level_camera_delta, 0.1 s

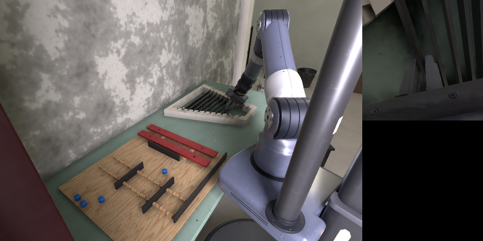R 258 582 1065, -35 91 24, -74 -42 53, 12. Base. Camera 615, -1 53 85, 100 3 0

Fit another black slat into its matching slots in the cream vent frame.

R505484495
